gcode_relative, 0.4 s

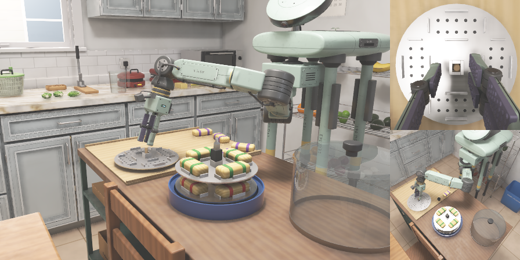R 756 -74 89, 33 0 -94, 0 -100 0, 36. Base. Camera 1238 951 417, -53 -81 -26, -84 55 0

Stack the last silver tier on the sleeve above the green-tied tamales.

G91 G1 X0.6 Y-2.9 Z-6.9
